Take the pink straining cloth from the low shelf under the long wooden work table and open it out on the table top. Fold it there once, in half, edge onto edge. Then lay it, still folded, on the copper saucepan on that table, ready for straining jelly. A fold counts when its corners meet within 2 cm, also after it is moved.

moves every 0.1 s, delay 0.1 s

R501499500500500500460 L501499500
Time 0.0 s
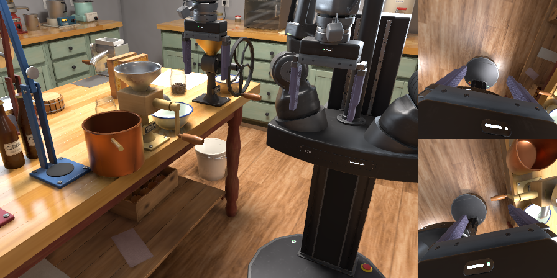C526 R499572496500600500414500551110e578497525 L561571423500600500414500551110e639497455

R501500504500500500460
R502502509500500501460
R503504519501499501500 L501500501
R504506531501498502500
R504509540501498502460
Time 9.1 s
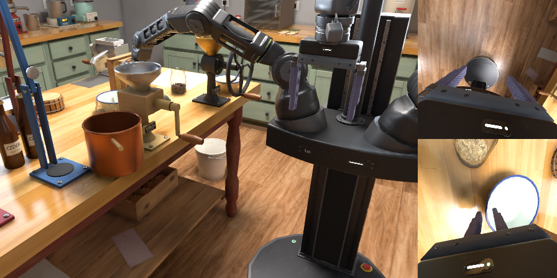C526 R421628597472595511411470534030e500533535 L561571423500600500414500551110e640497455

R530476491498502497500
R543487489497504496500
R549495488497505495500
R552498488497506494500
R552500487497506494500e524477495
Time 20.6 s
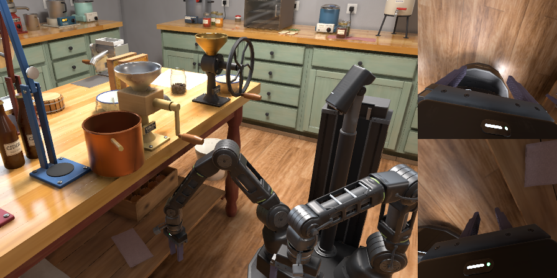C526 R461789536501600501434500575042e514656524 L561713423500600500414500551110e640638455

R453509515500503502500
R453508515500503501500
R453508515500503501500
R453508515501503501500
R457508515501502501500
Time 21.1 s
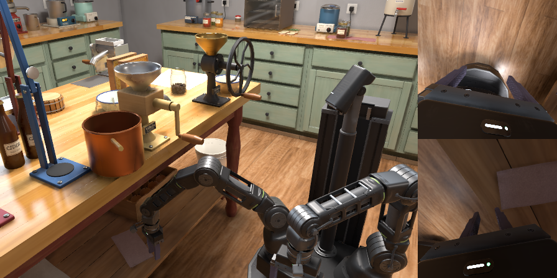C526 R435794545500600501439499579042e498674524 L561713423500600500414500551110e640638455

R462507512500502501500
R472504509
R483502506500501502500
R492500503
hold
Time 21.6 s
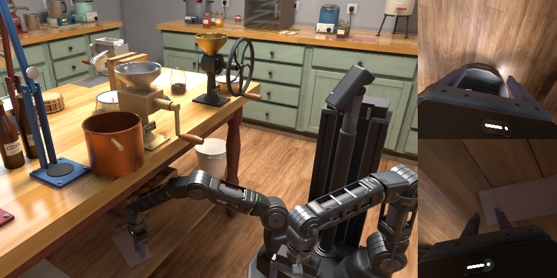C526 R422797549499600501441499580042e492687526 L561713423500600500414500551110e640638455

hold
R500498500
R500499500
R501504499501500501500
R502510499502500501500
R502514499503501502500
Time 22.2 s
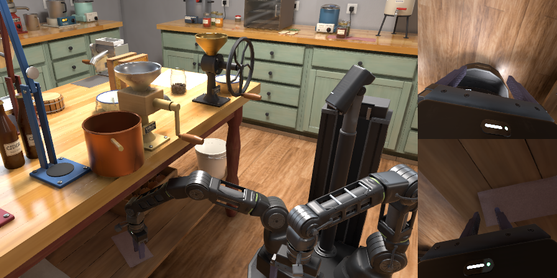C526 R422799549498600503440497580042e492687525 L561713423500600500414500551110e640638455

R502515499503501502500
R501513499
R501510500
R500504500
hold
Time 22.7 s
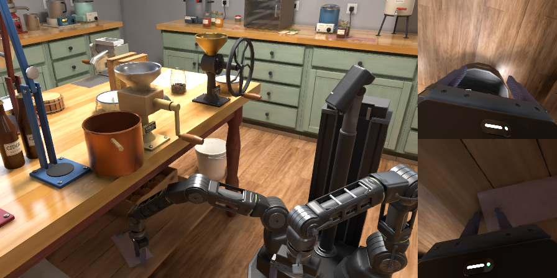C526 R422806548497600505441494581042e491689524 L561713423500600500414500551110e640638455

hold
hold
R501500500
R500501500
R500501500
hold
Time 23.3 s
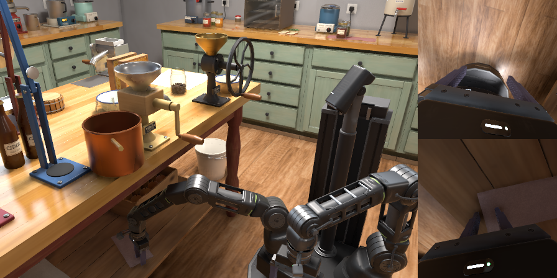C526 R422806548497600505441494581042e491690524 L561713423500600500414500551110e640638455

R501500500
R501501500
R500501500
hold
R500501500500500501460
R500501500500500501460
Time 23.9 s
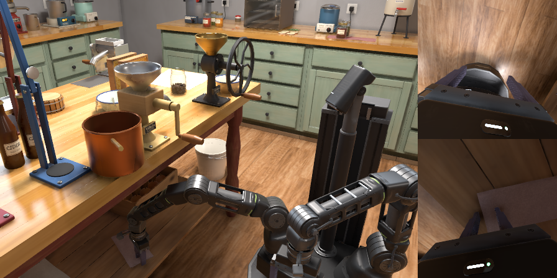C526 R422807548496600505441494581042e491690524 L561713423500600500414500551110e639638455

R500501500500500500460
hold
hold
hold
R499501502501500501464
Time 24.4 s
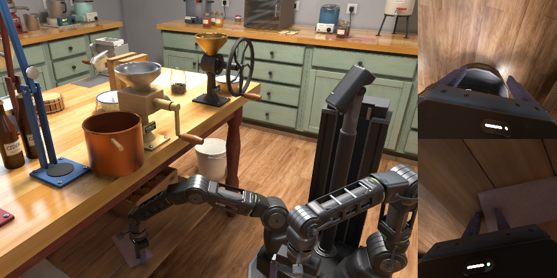C526 R422807548497600504441495581027e491690524 L561713423500600500414500551110e639638455

hold
hold
hold
R501502499
hold
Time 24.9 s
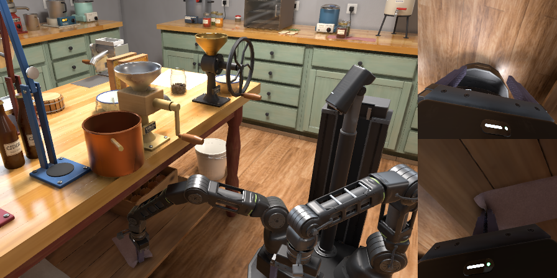C526 R422806549496600505441494581005e491690524 L561713423500600500414500551110e639638455

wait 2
R506498498
R511493496
R515487494
R521481493500499500500
R530480491498495500500
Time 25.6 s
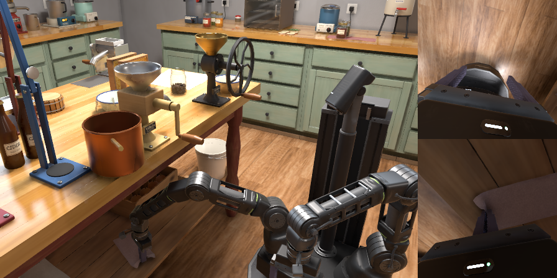C526 R428802546496600505441494580004e494681523 L561713423500600500414500551110e639638455

R539481490497492500500
R545482488496490500500
R548481488496490500500
R549480488496490500500
R549480488496489500500
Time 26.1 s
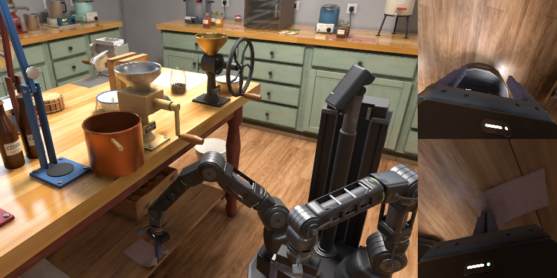C526 R450793540494600498429497570004e510660527 L561713423500600500414500551110e639638455

R549478489495489500500
R548476490496492500500
R546473493499502498500
R545471495502513496500
R544469497503518496500
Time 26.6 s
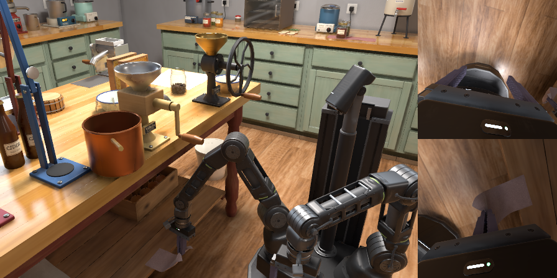C526 R476780535495600493424500565004e534644533 L561713423500600500414500551110e639638455

R542468498503518496500
R539469499503517496500
R535472499503516497500
R525479500502512497500
R515486500501507498500
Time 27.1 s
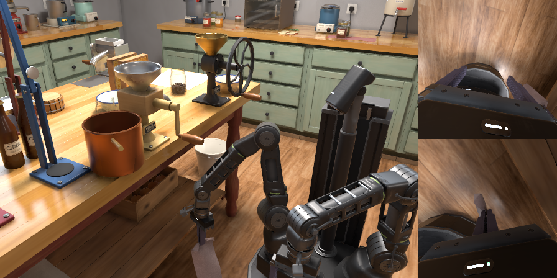C526 R496764533498600499447500585004e561639537 L561713423500600500414500551110e639638455

R507493500501504499500
hold
hold
R500499501
hold
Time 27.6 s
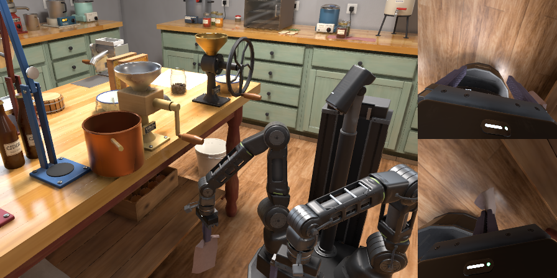C526 R499762533500600500451500587004e564639537 L561713423500600500414500551110e639638455

hold
hold
R499499501
hold
hold
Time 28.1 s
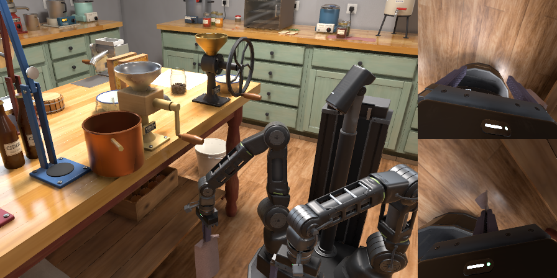C526 R499762534500600500451500587004e564639537 L561713423500600500414500551110e639638455

hold
hold
R501498500e498498497 L501498500
R501495500e498494497 L501495500
R500491500e499491499 L500491500e500491501
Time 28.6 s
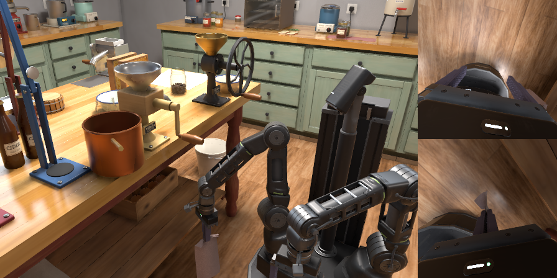C526 R499761534500600500451500587004e563638536 L562713423500600500414500551110e640637455

R500486499e499487500 L500487500e500487501
R500482500e499483500 L501482500e500483500
R500478500e500480500 L501479500e500480500
R501475500e502479501 L500476500e500479500
R501473500e503479501 L500474500e500479500
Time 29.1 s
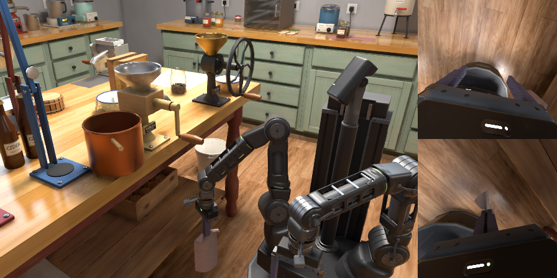C526 R499752534500600500451500587004e564628536 L561703423500600500414500551110e639628455

R501475500e501479500 L501475500e500479500
R500478500e499479500 L501478500e500479500
R500480500e498479500 L501480500e500479500
R501478500e500479500 L501478500e500479500
R501479500e499479500 L501479500e500479500
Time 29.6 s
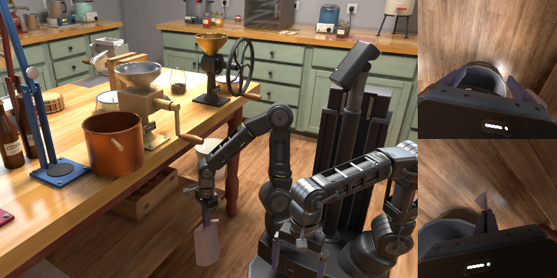C526 R499738534500600500451500587004e565617536 L561689423500600500414500551110e640616455

R501479500e499479500 L500479500e500479500
R501478500e499479500 L500478500e500479500
R500477500e500479500 L501477500e500479500
R500478500e499479500 L501479500e500479500
R500478500e499479500 L501479500e500479500
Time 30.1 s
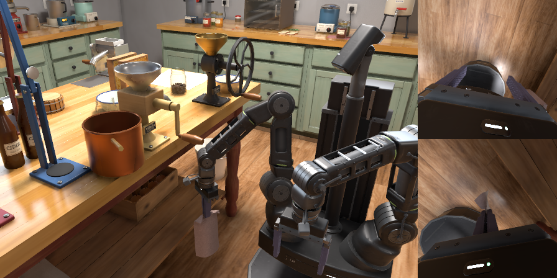C526 R499726534500600500451500587004e565605536 L561677423500600500414500551110e640604455

R501479500e498479500 L501480500e500479500
R501479500e499479500 L501479500e500479500
R501478500e499479500 L500478499e500479500
R500478500e499479500 L500478499e500479500
R500478500e499479500 L501479500e500479500
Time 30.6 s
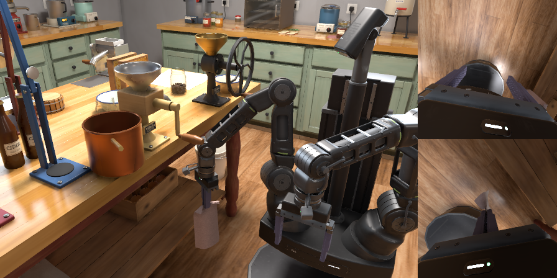C526 R499716534500600500451500587004e565593536 L561667423500600500414500551110e639592455

R501479500e499479500 L501479501e500479500
R501478500e500479500 L501478500e500479500
R501478500e500479500 L501478500e500479500
R500478500e499479500 L501479500e500479500
R500479500e498479499 L501479500e500479500
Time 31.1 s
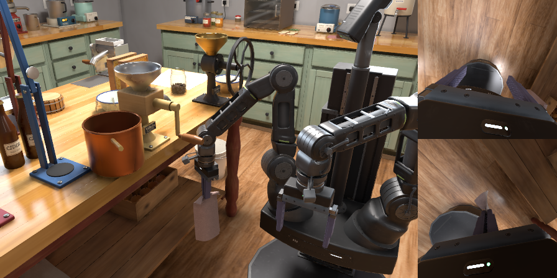C526 R499703534500600500451500587004e565581536 L561654423500600500414500551110e640581455

R501479500e499479500 L500479500e500479500
R501479500e499479500 L500479500e500479500
R501481500e497479500 L501482500e500479500
R501485500e494480499 L501486500e500480500
R500489500e496486499 L501489500e500486500
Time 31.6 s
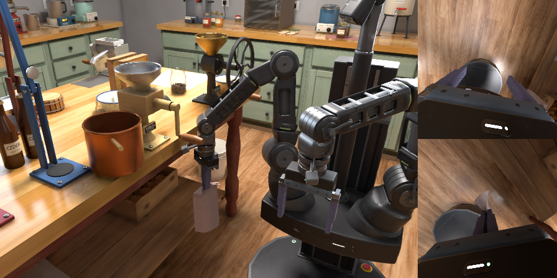C526 R499693534500600500451500587004e563570536 L561644423500600500414500551110e639569455

R500493500500500500500e499494500 L501493500e500494500
hold
hold
hold
hold
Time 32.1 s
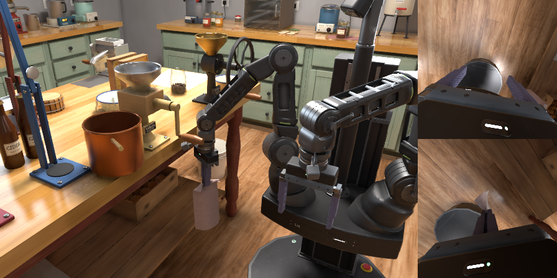C526 R499691534500600500451500587004e563568536 L561642424500600500414500551110e639568455

R500497500 L501498500
R501494500e500495500 L501494499e500495500
R501489500e499489500 L500490499e500489500
R501485500e499485500 L500486500e499485500
R500482500e499482500 L501482500e500482501
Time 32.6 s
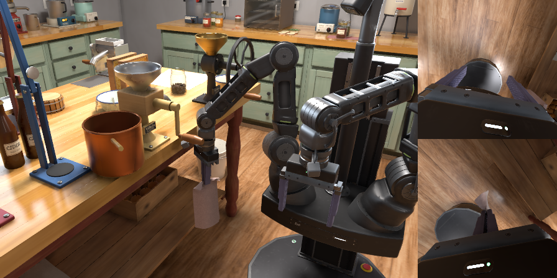C526 R499687534500600500451500587004e563564536 L561638423500600500414500551110e639564455

R501478500e500480500 L501478500e500480500
R501475500e503479500 L501475500e501479500
R501473500e505480500 L501473500e501479500
R501476500e502480500 L501476500e500480500
R501479500e499480500 L501479500e500480500
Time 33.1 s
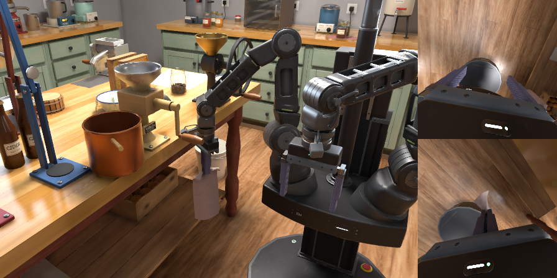C526 R499674534500600500451500587004e565553536 L561625423500600500414500551110e640552455

R500480500e499480500 L501480500e500480500
R500478500e500480500 L501479500e500480500
R501479499e500480500 L501480500e500480500
R501479499e500480500 L501480500e500480500
R501480500e499480500 L501480500e500480500
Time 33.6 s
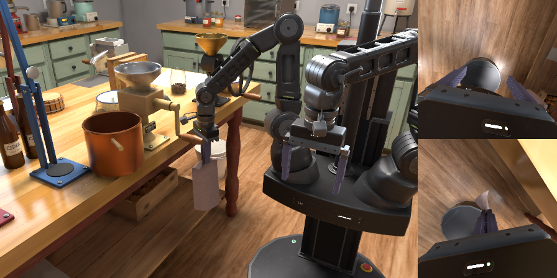C526 R499664534500600500451500587004e565542536 L561615423500600500414500551110e640541455

R501480500e499480500 L501480500e500480500
R501479500e500480500 L501479500e500480500
R501479500e500480500 L501480500e500480500
R500479500e500480500 L501479500e500480500
R500480500e499480500 L501480500e500480500
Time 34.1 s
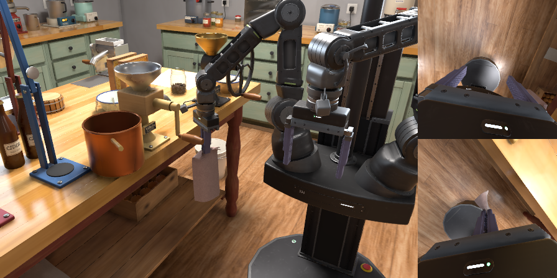C526 R499653534500600500451500587004e565531536 L561604423500600500414500551110e640530455

R501480500e499480500 L501481500e500480500
R501479500e500480500 L501480500e500480500
R501479500e501480500 L501479500e500480500
R501479500e500480500 L501479500e500480500
R501479500e500480500 L501479500e500480500
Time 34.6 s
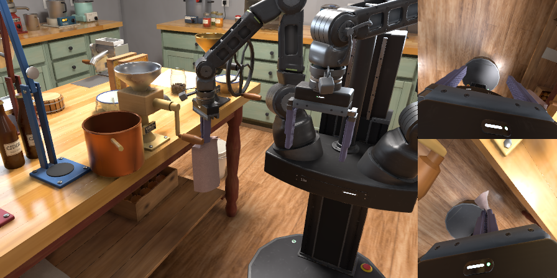C526 R499641534500600500451500587004e565520536 L561592423500600500414500551110e640519455

R501480500e499480500 L501480500e500480500
R501480500e499480500 L501481500e500480500
R501479500e500480500 L501480500e500480500
R501479500e500480500 L501479500e500480500
R501479500e500480500 L501479500e500480500
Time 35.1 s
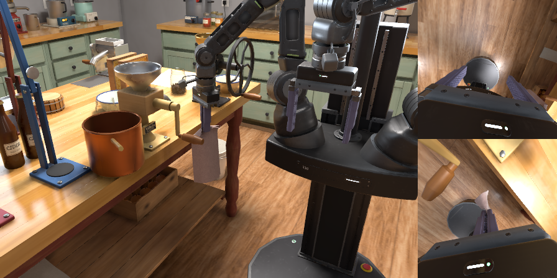C526 R499630534500600500451500587004e565508536 L561581423500600500414500551110e640508455

R501481500e498480500 L501481500e500480500
R500484500e495480499 L501484500e500480500
R501488500e495483499 L501489500e500483500
R501493500e498490500 L501493499e500490500
hold
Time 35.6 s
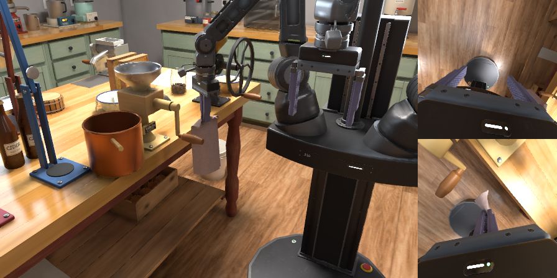C526 R499623534500600500451500587004e563499536 L561574423500600500414500551110e639499455

L501499500
R501498500
hold
hold
hold
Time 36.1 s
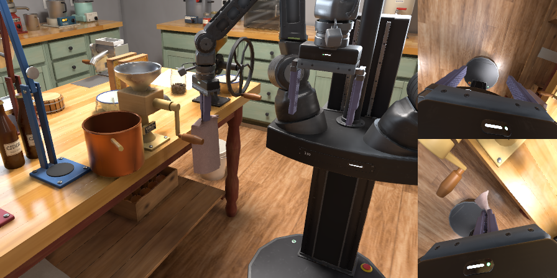C526 R499622534500600500451500587004e563499536 L561574423500600500414500551110e639499455

R502494505501502501500
R503488511502505502500
R505479520503508503500
R508471529504511504500
R509466535505514505500
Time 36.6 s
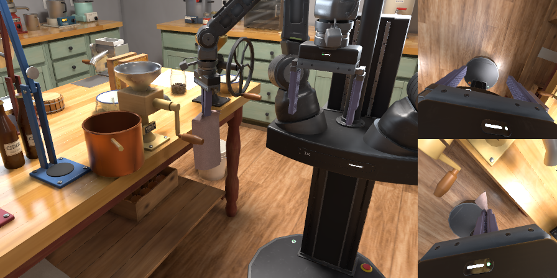C526 R500616540497600504459495591004e574500535 L561574423500600500414500551110e639499455

R510463538506516506500
R510462539507516506500
R509462539507516505500
R507464540507516505500
R505467541507516505500
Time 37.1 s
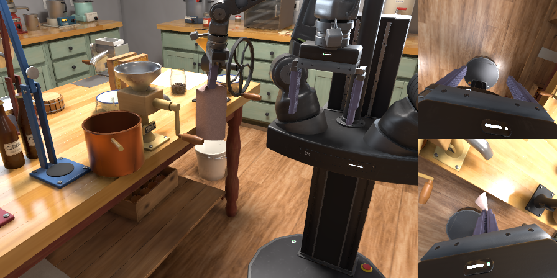C526 R505596561488598517488482598004e591502527 L561574423500600500414500551110e639499455

R502473540508516504500
R498479539509516502500
R495485538509516501500
R493489538509516500500
R493492538510516500500
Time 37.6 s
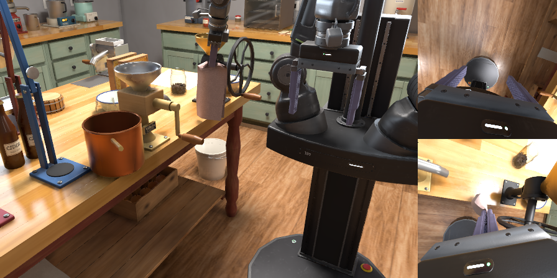C526 R504584583491594534519468593004e581499523 L561574423500600500414500551110e639499455

R495495539510516500500
R499499544508515501500
R502504547506514502500
R502512536504512504500
R499520520501509505500
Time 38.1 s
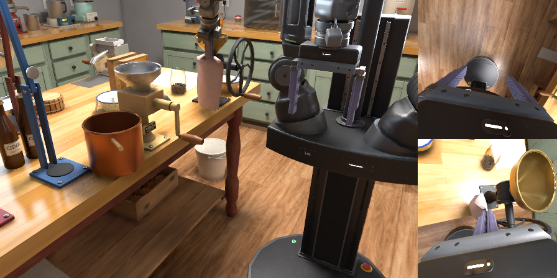C526 R503585607503588548547457577004e564497525 L561574424500600500414500551110e639499455

R492525500498504505500
R487526484497500506500
R484526477496498506500
R484526477495498506500
R484527477495498506500
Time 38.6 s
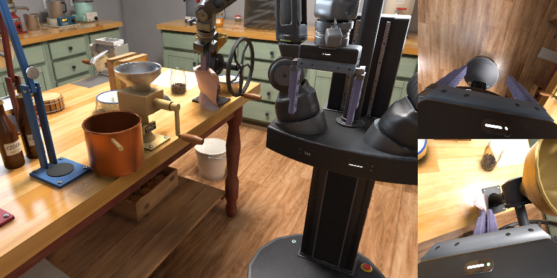C526 R495600601495590542552466578004e559498528 L561574423500600500414500551110e639499455

R484527476495498506500
R484527476495498506500
R484526477495499507500
R484525478495499506500
R485525479496498506500
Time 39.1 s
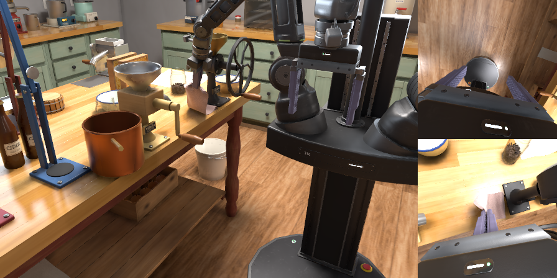C526 R486615589484593534553479582004e553499531 L561574423500600500414500551110e639499455

R485524480496498506500
R486523480496499506500
R486523480496499506500
R486523480496498506500
R485523480496498506500
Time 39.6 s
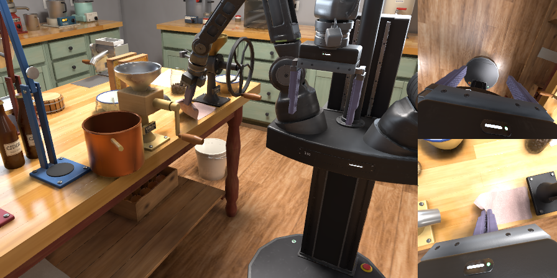C526 R477629578473593526552491585003e544501533 L561574423500600500414500551110e639499455

R486522481497499505500
R488519483498499504500
R490515484498499504500
R492510486
R495506489
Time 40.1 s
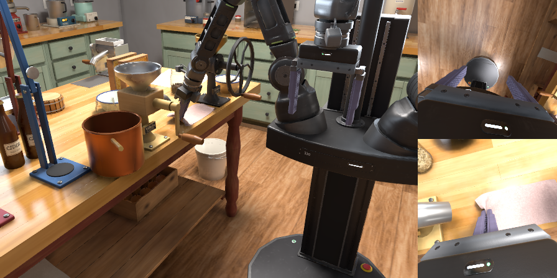C526 R471638570466592522551498586003e535505535 L561574423500600500414500551110e639499455

R497502494
R500500498
hold
R501499500
hold
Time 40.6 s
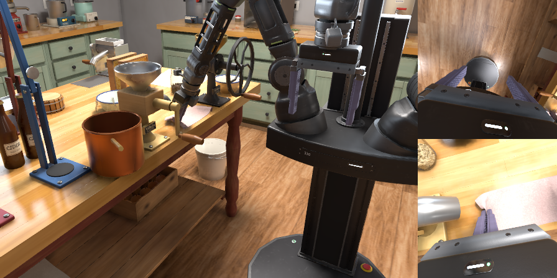C526 R470639568466591522551498586003e534505535 L561574423500600500414500551110e639499455

hold
hold
hold
R502499500
hold
hold
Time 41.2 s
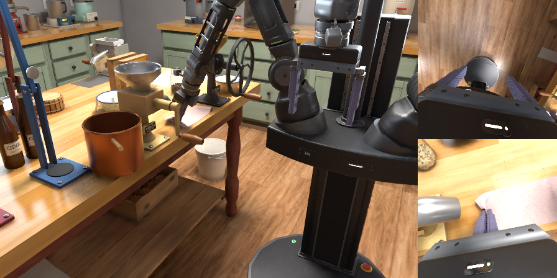C526 R470639568466591522551498586003e534505535 L561574423500600500414500551110e639499455

hold
R499500496
R497500493
R496500492
R497501493
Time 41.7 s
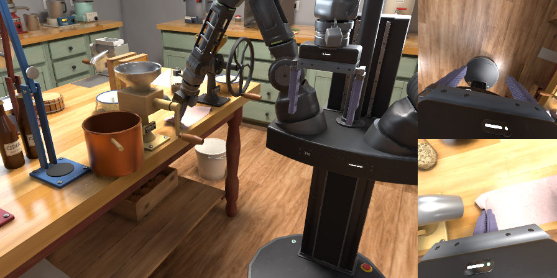C526 R469639566466591522551498586003e534505535 L561574423500600500414500551110e639499455

R498500496
hold
hold
hold
R504499498499499500500
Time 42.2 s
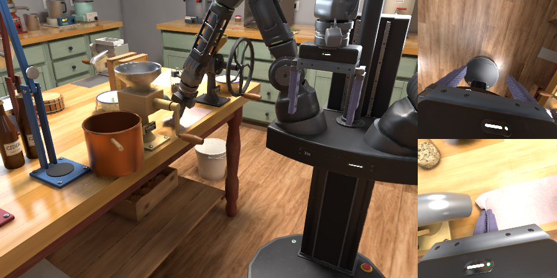C526 R468640564466591522551498586003e533505535 L561574423500600500414500551110e639499455

R507500497499497500500
R508499497500497500500
R507499497500497500500
R505500498
hold
